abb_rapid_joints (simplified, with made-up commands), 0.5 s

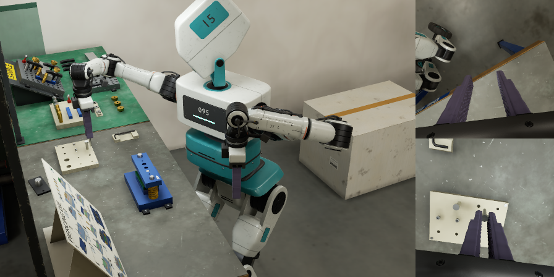R joints 126 81 -104 113 -76 108 -118, 357 -405 970, 0 0 -100, 48 88 0, 11. L joints 137 65 -109 117 118 -103 0, 350 299 1018, 0 0 -100, 78 62 0, 44. Torso joints 271. Base. Camera 1433 1108 1994, -66 -56 -51, -64 77 -2
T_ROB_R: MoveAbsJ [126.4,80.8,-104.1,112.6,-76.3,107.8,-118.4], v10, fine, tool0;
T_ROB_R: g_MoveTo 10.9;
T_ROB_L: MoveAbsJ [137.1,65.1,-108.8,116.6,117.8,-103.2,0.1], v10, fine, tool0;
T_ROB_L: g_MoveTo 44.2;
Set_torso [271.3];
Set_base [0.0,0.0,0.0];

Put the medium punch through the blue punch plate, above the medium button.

T_ROB_R: MoveAbsJ [128.8,64.5,-103.2,116.1,-65.5,102.6,-99.3], v300, fine, tool0;
T_ROB_R: g_MoveTo 0.0;
Set_base [-0.1,0.0,0.0];
